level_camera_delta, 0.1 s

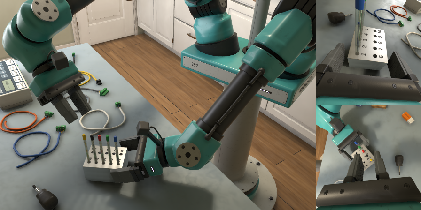R -175 406 533, 54 72 -43, -62 1 -78, 26. L -92 562 544, -95 31 10, 10 0 99, 94. Camera 606, 0 59 81, 100 0 0

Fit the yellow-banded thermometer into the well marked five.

R491485506500500500500 L516493498500500500500
